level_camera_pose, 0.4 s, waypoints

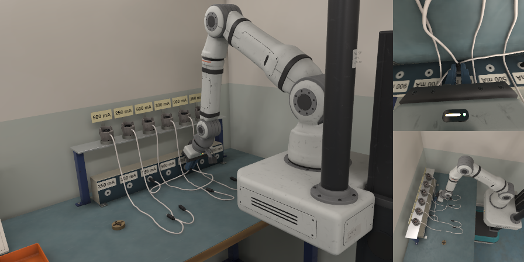R -55 499 1303, -36 81 46, -78 0 -62, 10. Camera 545, -1 26 96, 100 6 0
R486625576464581546422500438010

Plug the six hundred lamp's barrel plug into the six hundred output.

R484625579463581546422500438000
